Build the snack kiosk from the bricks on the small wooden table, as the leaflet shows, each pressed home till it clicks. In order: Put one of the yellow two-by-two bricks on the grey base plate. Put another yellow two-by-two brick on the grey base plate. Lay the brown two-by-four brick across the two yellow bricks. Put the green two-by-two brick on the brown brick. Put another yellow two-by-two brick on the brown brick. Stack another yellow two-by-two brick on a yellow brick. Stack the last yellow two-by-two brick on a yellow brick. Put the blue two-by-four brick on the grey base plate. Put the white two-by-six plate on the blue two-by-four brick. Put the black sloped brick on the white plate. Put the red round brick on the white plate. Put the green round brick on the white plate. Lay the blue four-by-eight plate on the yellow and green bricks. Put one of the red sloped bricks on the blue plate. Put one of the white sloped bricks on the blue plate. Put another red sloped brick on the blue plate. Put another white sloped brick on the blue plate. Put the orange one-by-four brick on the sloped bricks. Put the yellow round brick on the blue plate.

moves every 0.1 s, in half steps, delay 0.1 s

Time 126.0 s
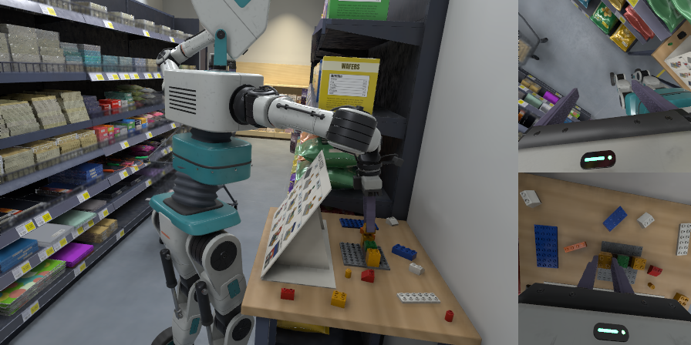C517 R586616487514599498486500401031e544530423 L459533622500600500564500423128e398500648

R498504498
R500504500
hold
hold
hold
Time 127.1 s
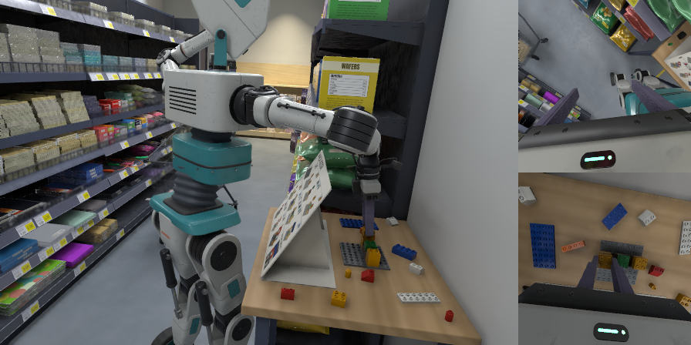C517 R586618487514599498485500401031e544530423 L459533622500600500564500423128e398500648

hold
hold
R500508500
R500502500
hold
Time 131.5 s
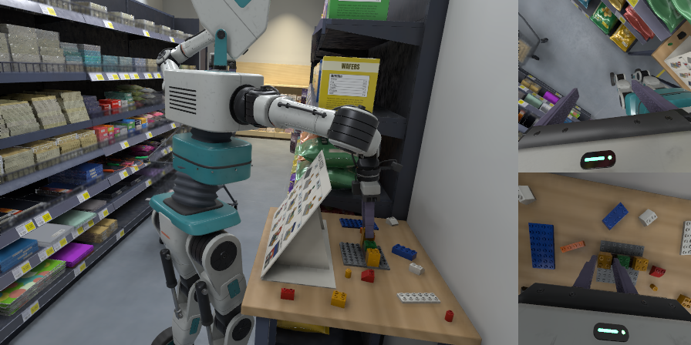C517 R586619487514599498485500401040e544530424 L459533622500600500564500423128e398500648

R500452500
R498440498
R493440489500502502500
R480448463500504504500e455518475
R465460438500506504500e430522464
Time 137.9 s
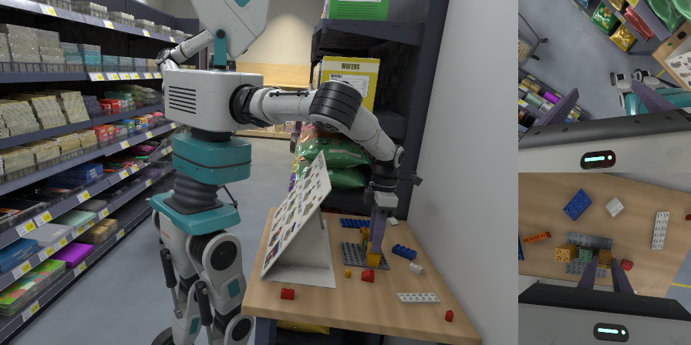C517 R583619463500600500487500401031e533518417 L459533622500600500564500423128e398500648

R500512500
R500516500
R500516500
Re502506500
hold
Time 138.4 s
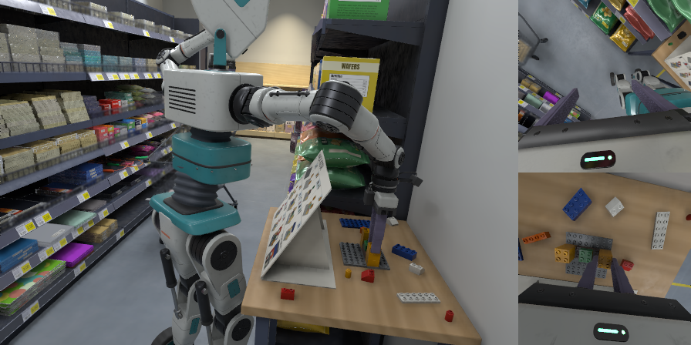C517 R583619463500600500487500401031e533519418 L459533622500600500564500423128e398500648

hold
R500508500
R498502500502498500510
R498500500502498500509
hold
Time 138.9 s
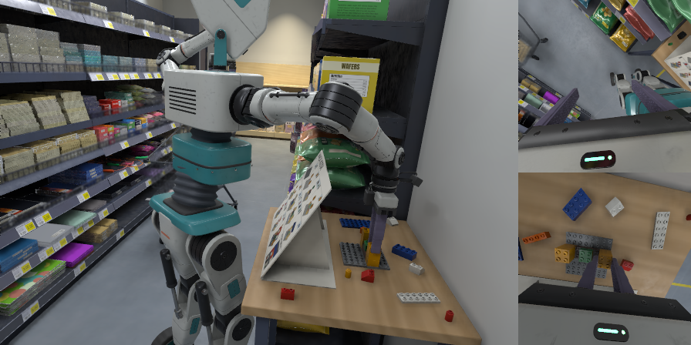C517 R583619463500600500488500401031e533519417 L459533622500600500564500423128e398500648

R500500500
R500496500500500500509
R500474500
R504454502500502500500
R517460510500512500500
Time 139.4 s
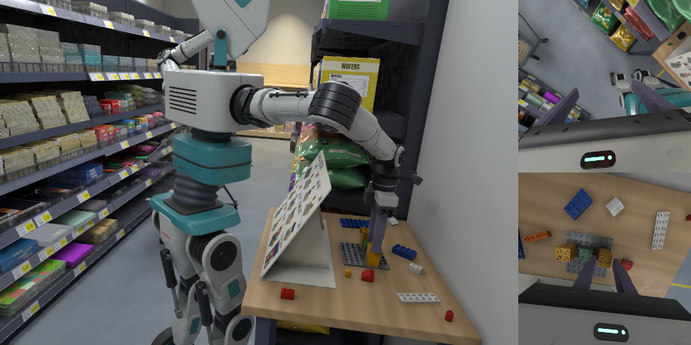C517 R583615463500600500488500401041e531518417 L459533622500600500564500423128e398500648

R534478518500524500500
R557498529500536500500
R572512539500546502500
R579520544500552500500
R579524544500554500500
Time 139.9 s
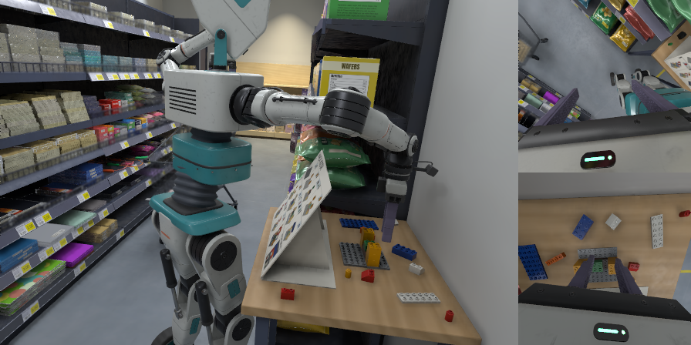C517 R596613470499600500458500409050e545524424 L459533622500600500564500423128e398500648

R576530541498550500500
R568538536498544498500
R546542523500530496500
R523540511500514496500
R508524503500504498500
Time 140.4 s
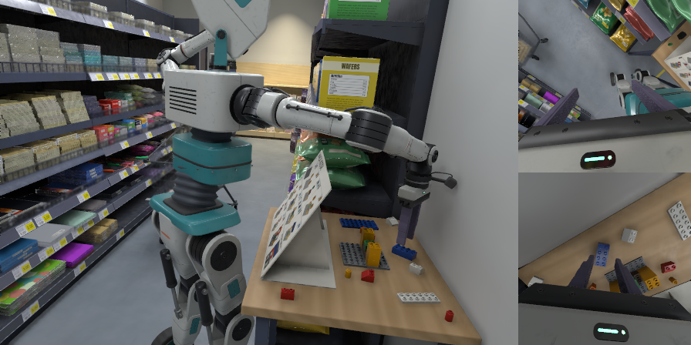C517 R613622479499600500427500432050e557533435 L459533622500600500564500423128e398500648

hold
hold
hold
R500514500
R500528500
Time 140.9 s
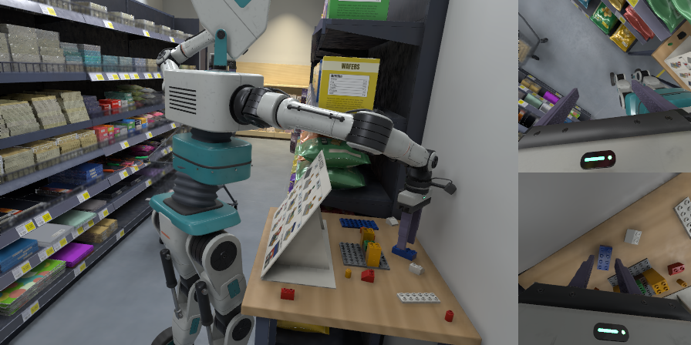C517 R613625480500600500426500433050e558533436 L459533622500600500564500423128e398500648

R500528500
R498522500500500500460
R500512500500500500460
R500506500500500500460
hold
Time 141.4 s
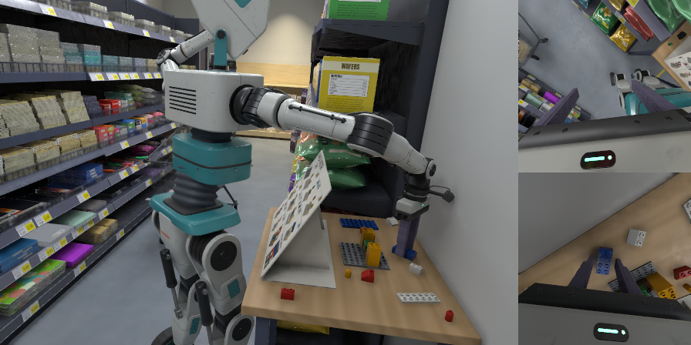C517 R613630480500600500426500433031e558535437 L459533622500600500564500423128e398500648

R500500500500500500469
hold
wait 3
R500476500
R498452500500502500500
R490438499500508500500
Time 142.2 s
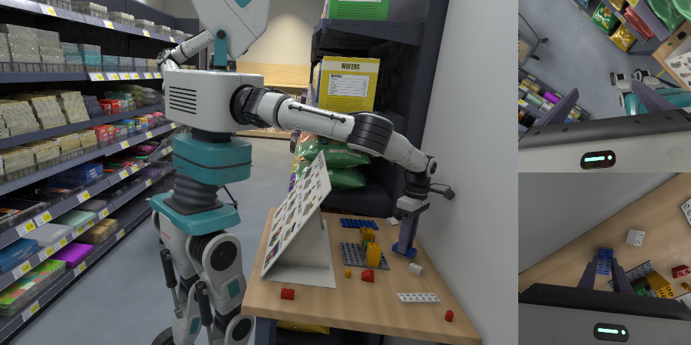C517 R613624480500600500425500434031e557533435 L459533622500600500564500423128e398500648

R476438495500516500500
R452444494500528500500
R430452494500540502500
R418462494500544502500
R414472496500546502500e450478460
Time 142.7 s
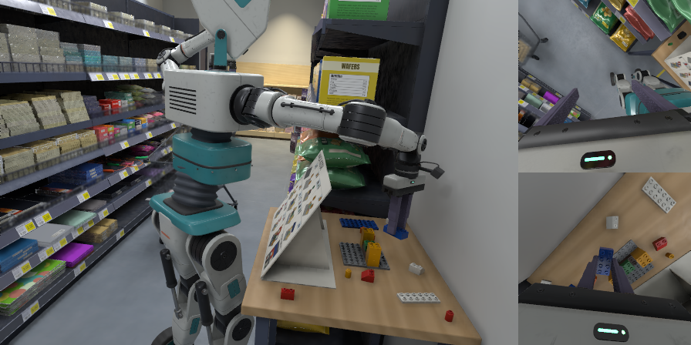C517 R599611478501600500410501457031e548525426 L459533622500600500564500423128e398500648

R410484498500546502500e450482464
R410496498502548502500e449482468
R414514496502548502500
R420534495500546502500
R438556497500538502500
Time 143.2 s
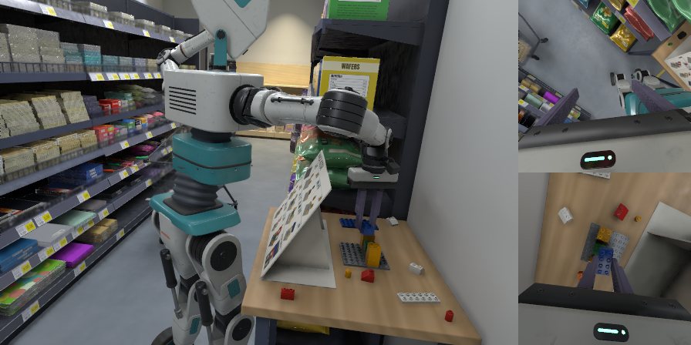C517 R573614477500600500400500504031e535520418 L459533622500600500564500423128e398500648

R456568499500528502500
R474562499502516500500
R490546499
R498526500
R500510500
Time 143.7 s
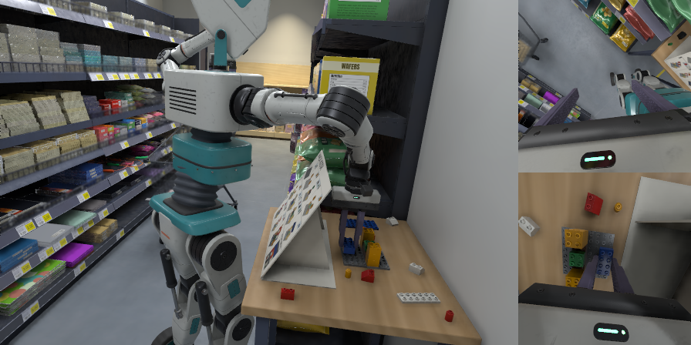C517 R569626477500600500401500514031e538521420 L459533622500600500564500423128e398500648

hold
R500502500
hold
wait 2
R500502500
R500506502
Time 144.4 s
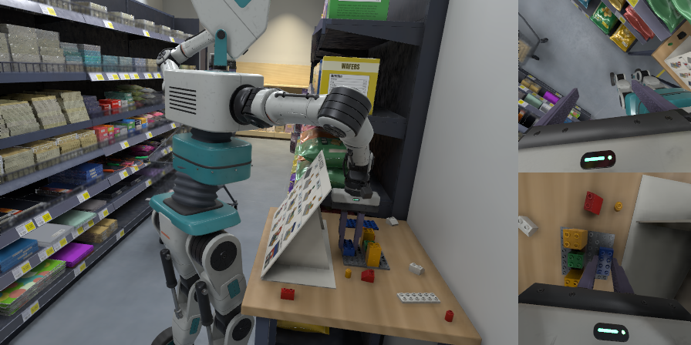C517 R569627477500600500401500514031e538521420 L459533622500600500564500423128e398500648

R500514502
R500516500
R500514500
hold
R500512500
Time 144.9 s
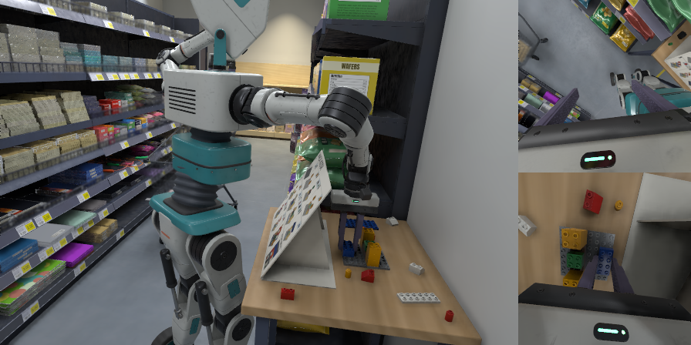C517 R569628477500600500401500514031e539521420 L459533622500600500564500423128e398500648

hold
hold
R500520500
R500528500
R500526500
hold
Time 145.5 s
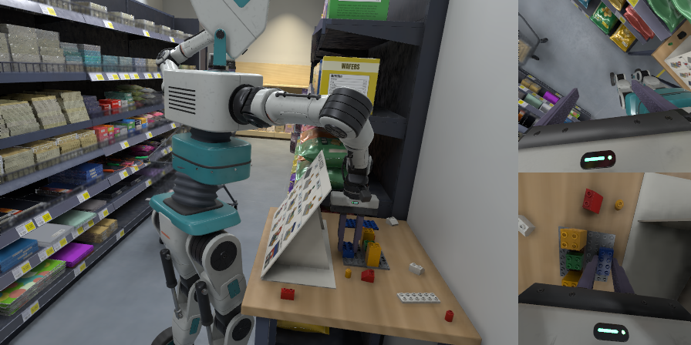C517 R569629477501600500401501514031e540522421 L459533622500600500564500423128e398500648

hold
R500510500
R500502500500500502510
R500500500500500502509
hold
hold
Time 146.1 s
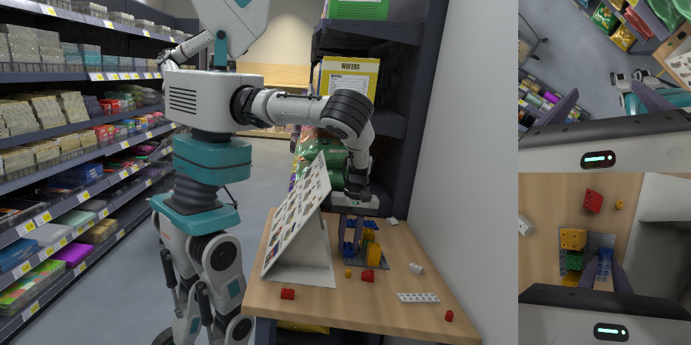C517 R569629477500600500401500514031e540522421 L459533622500600500564500423128e398500648

hold
hold
R500494500
R500474500
R500450498e474490485
R500436496e466490482
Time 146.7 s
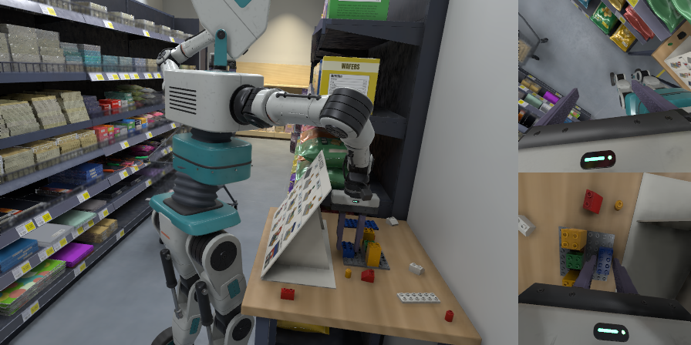C517 R569625477500600500401500514040e537520419 L459533622500600500564500423128e398500648

R505434493500498500500e464490482
R520450466500496500500
R537472440500494500540
R552490417500492500540
R559502406500490500540e477494491
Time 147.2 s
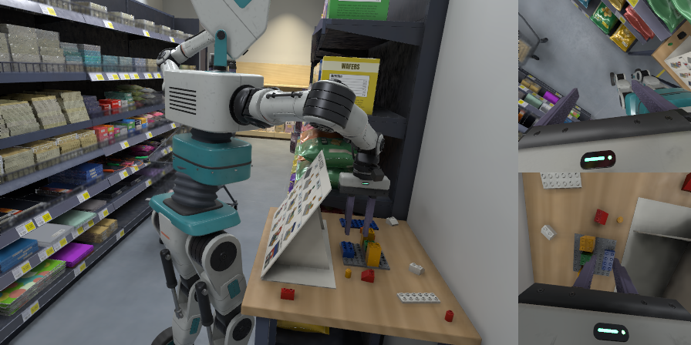C517 R574612468500600501401500510040e527517415 L459533622500600500564500423128e398501648

R560508402498488500540e489502495
R560512402498488500540e498506498
R560514402500490500540
R559518404500490500500
R553526410498490500500
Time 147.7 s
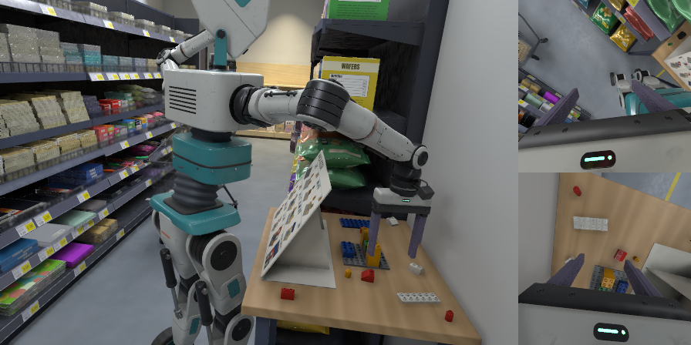C517 R591615441499600501400499500113e528518415 L459533622500600500564500423128e398500648

R545534423498492498500
R530538449498494498500
R515536476
R507522493
hold
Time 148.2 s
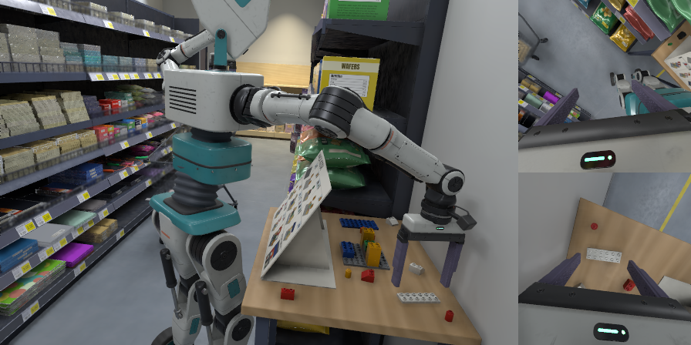C517 R599624426499600501400499495113e534521418 L459533622500600500564500423128e398500648

hold
hold
R500520500
R500538500
R500538502
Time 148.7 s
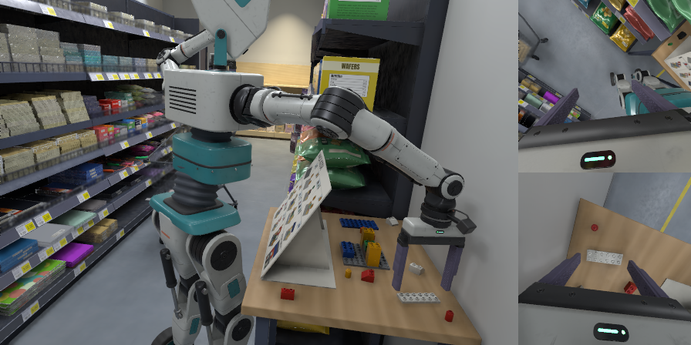C517 R600628426500600500400500495113e536522418 L459533622500600500564500423128e398500648

R500530500500500500460
R498518500500500500460
R498510500500500500460
R500504502500500500460
R498502500500500500490
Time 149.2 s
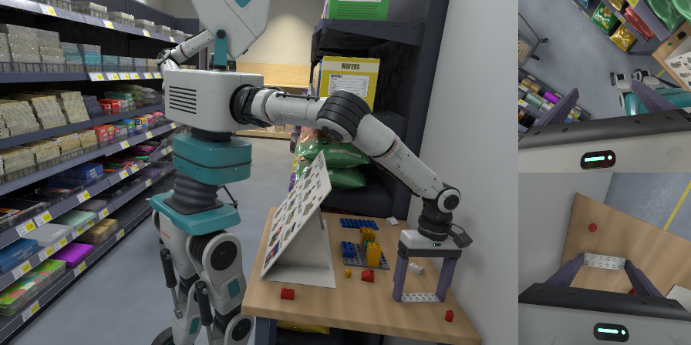C517 R600633426500600500400500495095e538523419 L459533622500600500564500423128e398500648

R500502500500500500490
R500502500500500500490
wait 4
R500478500e487500492
R498456502500502500500e475496487
R492448513500512500500
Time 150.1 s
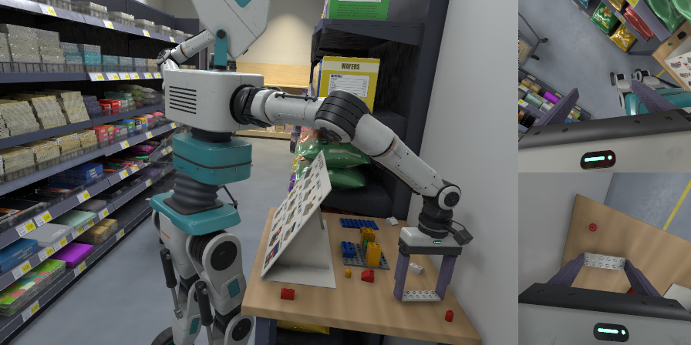C517 R599628426500600500400500496095e535522418 L459533622500600500564500423128e398500648

R483454526500526500500
R475458541500542500500
R467458555500554502500
R463460560500560502500
R463464562500562500500e475490491
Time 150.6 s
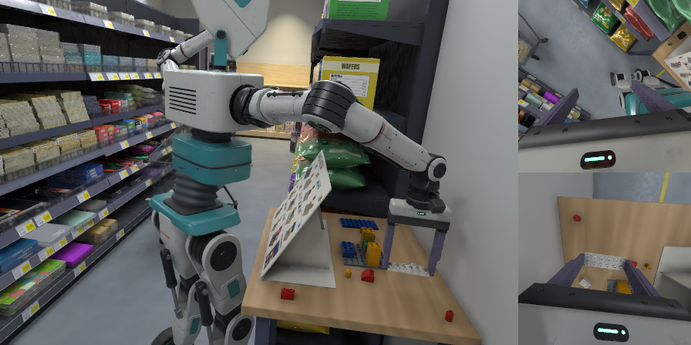C517 R592616438500600499407500536095e528517415 L459533622500600500564500423128e398500648

R463470562502562500500
R463476562502564500500
R460484564502564502500
R460490566502564502500
R460496566500564500500e508504503
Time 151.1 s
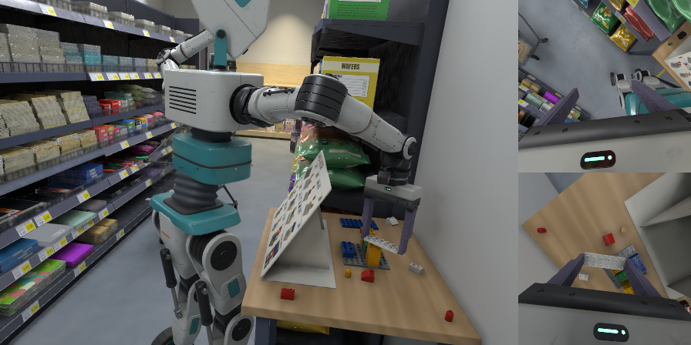C517 R582610456500600500444500583095e525515415 L459533622500600500564500423128e398500648

R460502564500566500500e512510503
R460510564502566500500
R460520564502564500500
R465536556500556500500
R472548547502548502500
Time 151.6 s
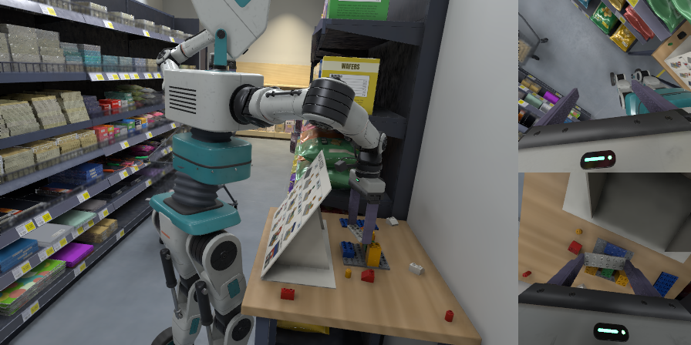C517 R570616474500600499503501600095e531517417 L459533622500600500564500423128e398500648

R482550530502530502500
R492544513500514500500
R498528504
R500512502
hold
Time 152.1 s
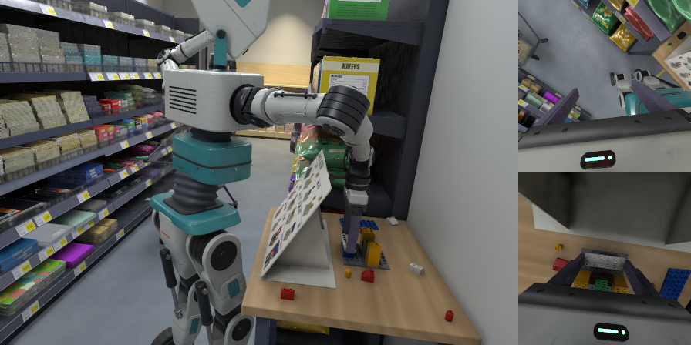C517 R569624477500600500514500599095e537520419 L459533622500600500564500423128e398500648

hold
R500500500
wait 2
R500504500
R502508500500502500500
R502514500
R500516500
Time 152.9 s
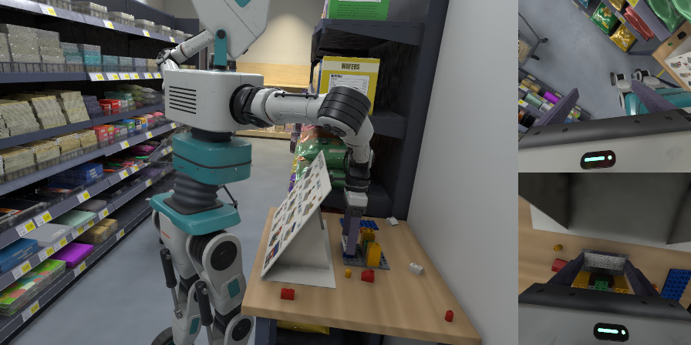C517 R569625477500600500515500599095e538521420 L459533622500600500564500423128e398500648

R500512500
hold
hold
R500522500
R500528500
R500526500
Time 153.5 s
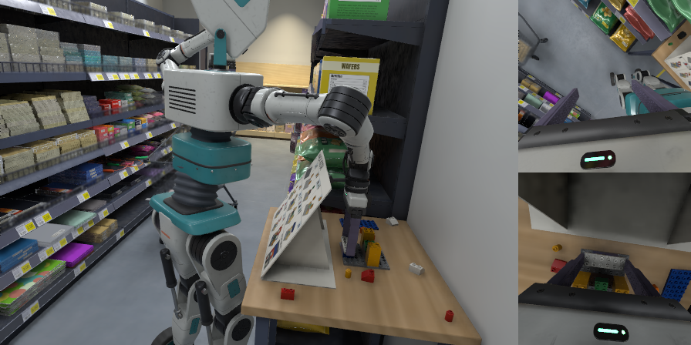C517 R569626477500600500514500599096e539521420 L459533622500600500564500423128e398500648

hold
hold
hold
R500508500
R500502500502500500510
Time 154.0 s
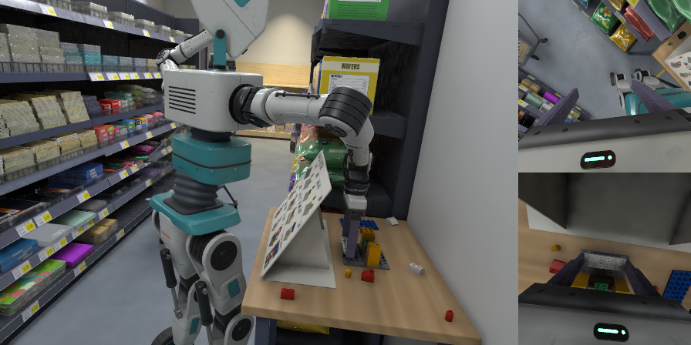C517 R569627477500600500514500599095e539521420 L459533622500600500564500423128e398500648

R500500500502500500509
hold
R500500500
R500496500
R500480502
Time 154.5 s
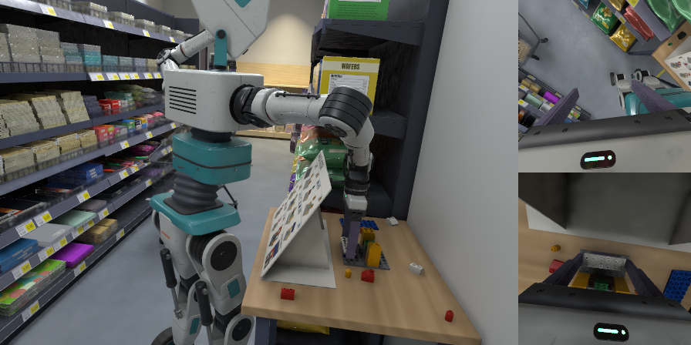C517 R569626477500600500514500599104e538521420 L459533622500600500564500423128e398500648

R501464510500500502500
R506462537499502506500
R511468564501506510460
R514478588503506512460
R512484604503506512460
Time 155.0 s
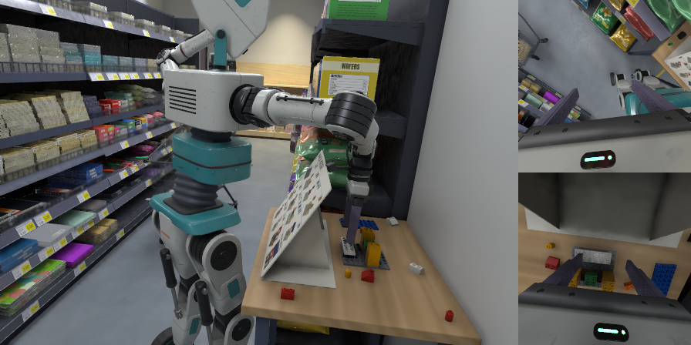C517 R571618490494600501517500598104e546525425 L459533622500600500564500423128e398500648

R509494614503506512500
R505504615503504510460
R497512614501502508470e568536587
R489514611501502508500e558530587
R475514610503504508500
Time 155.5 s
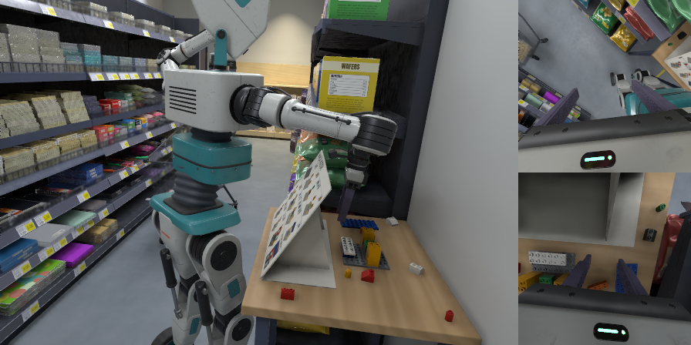C517 R571619521484599503521501598064e566537448 L459533622500600500564500423128e398500648

R460516604505506511500
R452516597505504511500
R452514585505504511500
R462514564503504508500
R475510541
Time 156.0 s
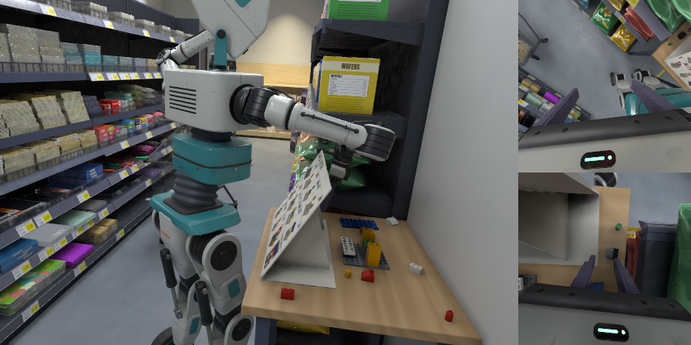C517 R560623546474596506525501597045e573545468 L459533622500600500564500423128e398500648

R488506521502502502500
hold
R500500500
hold
R500502500
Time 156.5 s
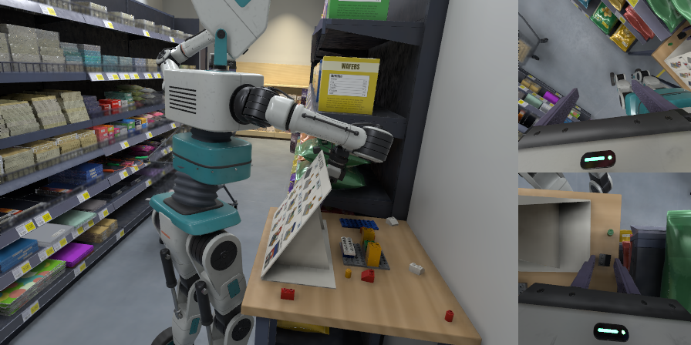C517 R558624549473596507526500597045e573546470 L459533622500600500564500423128e398500648

R500516502
R500528504
R500530502
R500522500500498500460
R500512500500498500460
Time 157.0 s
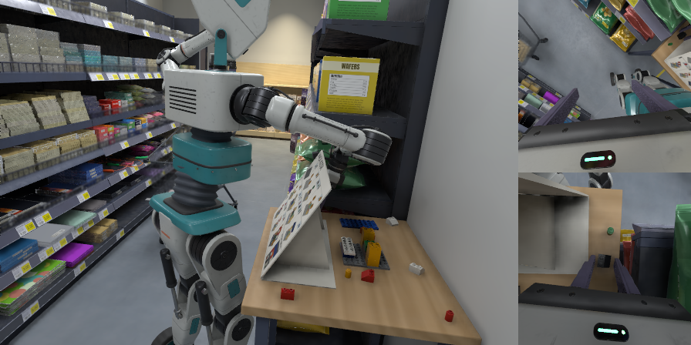C517 R558630549473596507525500597045e573548471 L459533622500600500564500423128e398500648

R500506500500500500460
hold
hold
R500500500500500500490
R500500500500500500490
R500500500500500500490
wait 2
R500480498
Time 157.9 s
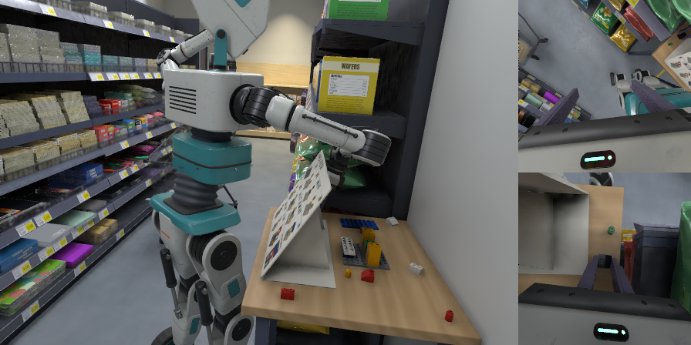C517 R558630549473596507525500597031e573549471 L459533622500600500564500423128e398500648

R503460492
R512456469500498500500
R523462442500496500500
R532468417500494500500
R538474402500492500500
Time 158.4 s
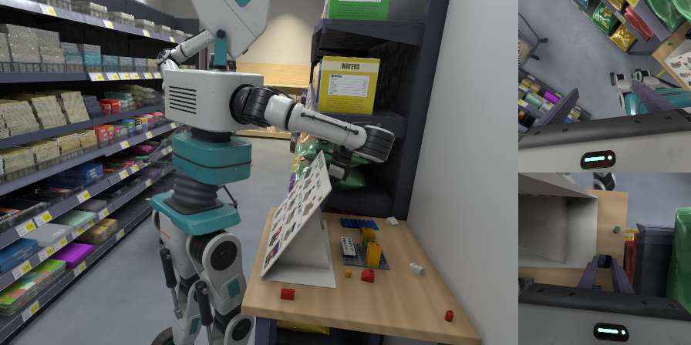C517 R561621540474596507523500597031e571542459 L459533622500600500564500423128e398500648

R541486394500492502500
R540500396500492502500
R537518404498492500500
R532532417498492500500
R520540448
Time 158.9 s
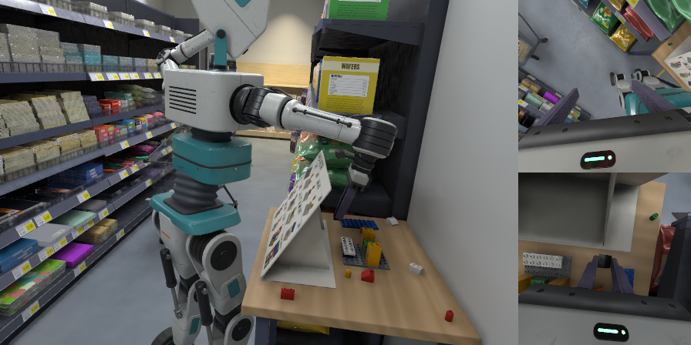C517 R572621512473596505516500599031e562536441 L459533622500600500564500423128e398500648

R509540479
R503532494
R502522498
R500514500
R500510502
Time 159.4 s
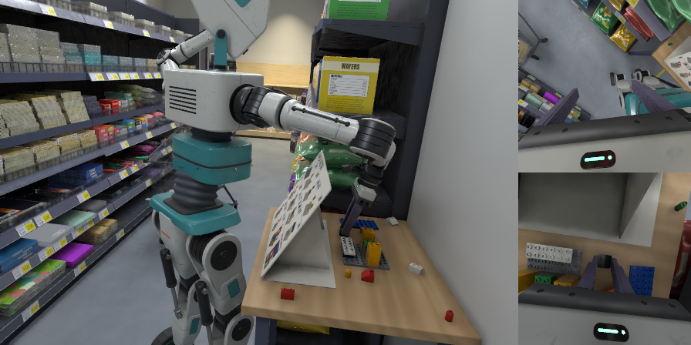C517 R574629507472596504515500599031e562538442 L459533622500600500564500423128e398500648

hold
R500502500
hold
hold
R500500500500500500510
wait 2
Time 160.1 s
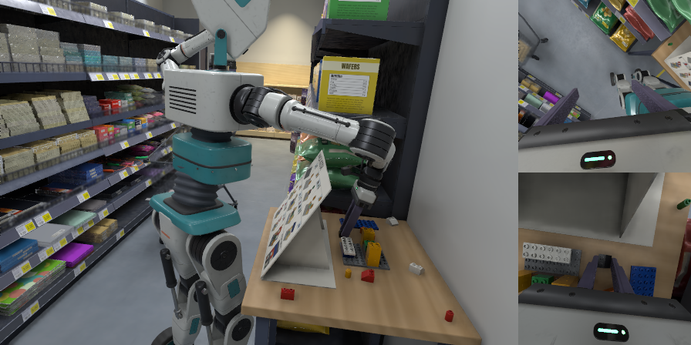C517 R574630508473596504515500599031e562538442 L459533622500600500564500423128e398500648

hold
R500496500500500500509
R500474500
R500454500500500498500
R500454500499500488500
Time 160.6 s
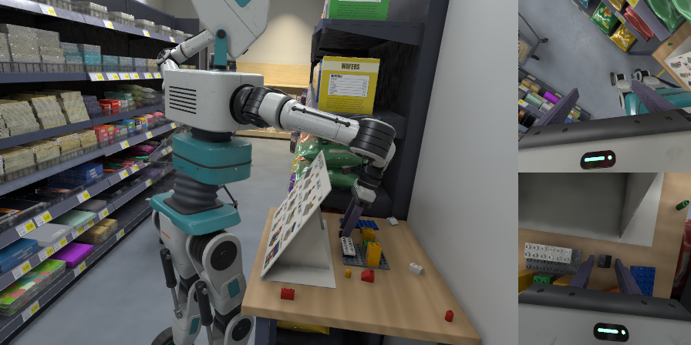C517 R574627508473596504515500599050e561536440 L459533622500600500564500423128e398500648

R500464500497500477500
R500480500494500469500
R500494500494500465500
R500514500497500475500
R500528502499500490500
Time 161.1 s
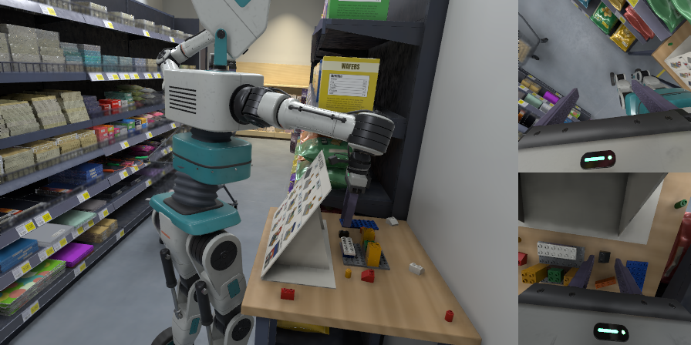C517 R574620508497600500515500599050e559534437 L459533622500600500564500423128e398500648

R500522502
hold
hold
hold
R500518500
